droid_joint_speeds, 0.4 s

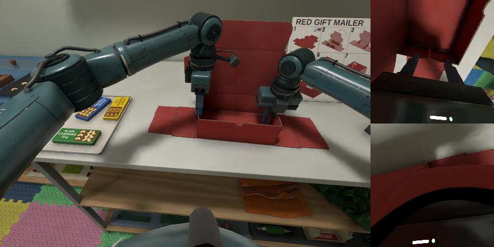R joints 79 39 -75 81 75 -91 43, 562 -232 16, 13 -1 -99, -5 -100 0, 2. L joints 90 4 -80 61 86 -100 -37, 537 -1 85, 0 0 -100, -100 5 0, 64. Torso joints 241. Base. Head 5 43. Camera 106 8 395, 73 6 -68, 9 -100 0

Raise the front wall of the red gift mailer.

[0.08, 0.02, 0.05, 0.06, 0.04, -0.11, 0.01, 0.76, 0.00, 0.02, 0.00, 0.05, 0.00, 0.00, 0.02, 0.43, 0.001, 0.000, 0.000, 0.000, 0.00, 0.00]
